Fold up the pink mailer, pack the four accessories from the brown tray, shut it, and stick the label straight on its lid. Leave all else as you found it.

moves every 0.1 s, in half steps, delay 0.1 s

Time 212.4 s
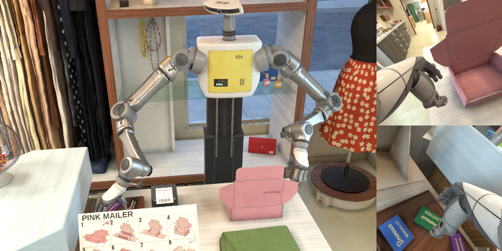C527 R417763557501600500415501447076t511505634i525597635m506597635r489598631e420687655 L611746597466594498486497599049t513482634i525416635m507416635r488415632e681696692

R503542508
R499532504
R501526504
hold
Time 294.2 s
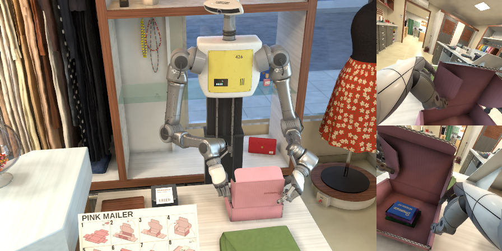C527 R541756584534594501501501400037t513515634i516589636m506547580r489543572e474726679 L589744565419555481487514598037t513486633i516412635m507453581r489456571e633725686

Ri499501500 L533500522499528485500
Ri499500500 L543496512498530484500e580464475
L553490504500530483500t500502500
Ri499500500 L563480498503528486500t499503500
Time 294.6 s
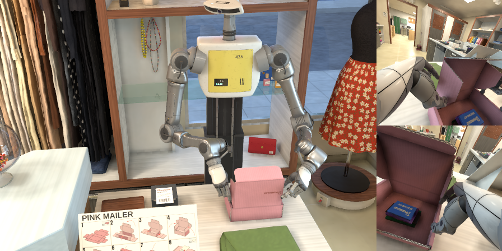C527 R541756584534594501501501400037t513515634i516590635m506547580r489543572e474726679 L597744571423564495506516599034t513483634i516412635m507453581r489456571e649719685

L556476495514520491500
Rt501504499i500499500 L533476492525508497500
L514478491532500499500
L504480492534496500500
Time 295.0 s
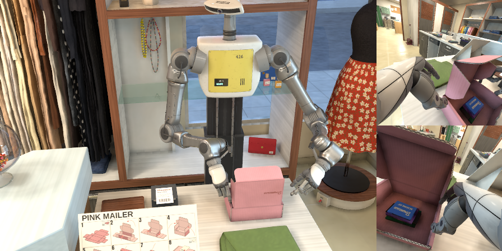C527 R541756584534594502501501400037t513515633i516589635m506547580r489543572e474726679 L608740571428568511521506598037t513486634i516412635m507453581r489456571e662711677

Rt501505500 L502482493534496500500
Ri500499501 L502482493534496500500
L502480493535496502500
Rt501506501i499498501 L504482492535496502500
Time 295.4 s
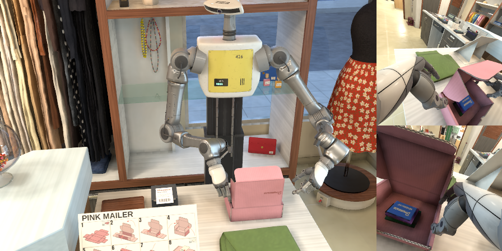C527 R541756584534594501501501400037t513514633i516589635m506547580r489543572e474726679 L609736570426562526518480596037t513486634i516412635m507453581r489456571e665706668

L504482492532496501500
L502482495532496501500
L502482495534496500500
Ri500498500 L502482493534496500500
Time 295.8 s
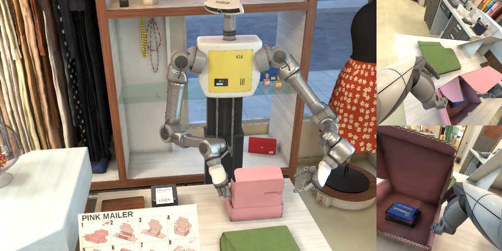C527 R541756584534594501501501400037t513514634i516589636m506547580r489543572e474726679 L610732570424552539515456589037t513486634i516412635m507453581r489456571e667701660

L502482493532496501500
L502484495532496501500
L501482496535496502500
L498480494535496502500
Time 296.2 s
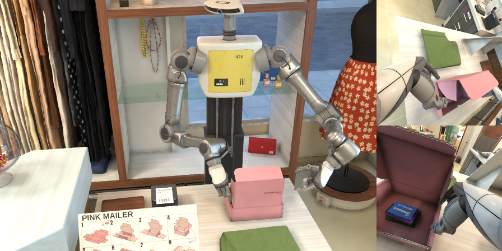C527 R541756584534594502501501400037t513515634i516589635m506547580r489543572e474726679 L611727569422540548513435575037t513486634i516412635m507453581r489456571e667696652

L481474494528496501500
L452462492519498500500
Rt501506499i500497500 L449464493513500500500
L471484498
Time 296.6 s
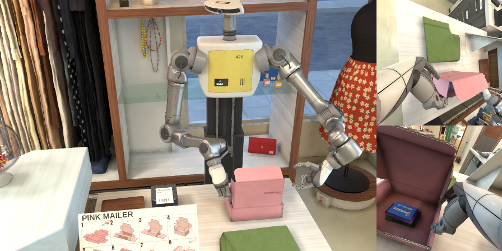C527 R541756584534594502501501400037t513515634i516589635m506547580r489543572e474726679 L606721568420528553512421560037t513486634i516412635m507453581r489456571e665693644

hold
L500500500
hold
L483502495503498501500
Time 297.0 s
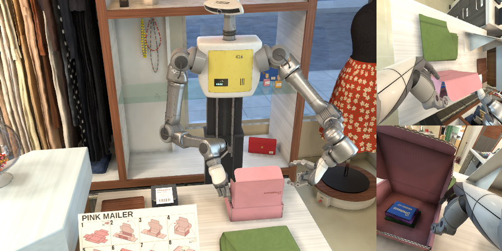C527 R541756584534594501501501400037t513514633i516589635m506547580r489543572e474726679 L603719568420527554512419558037t513486634i516412635m507453581r489456571e664693643

L458506490505496502500
L439510484508496504500
Ri500496501 L432510482510496503500
Rt501507501 L440512488512492504500
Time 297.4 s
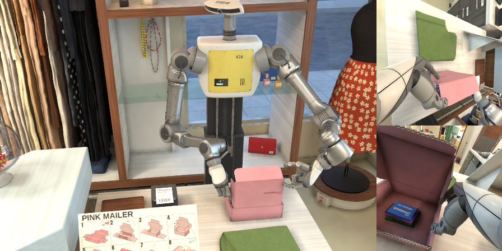C527 R541756584534594501501501400037t513515633i516589635m506547580r489543572e474726679 L595720566418523553513417555037t513486634i516412635m507453581r489456571e660694640

Ri500496501 L451512494515490507500
L467512503520486510500
L486512509525482510500
L498510518517490505500
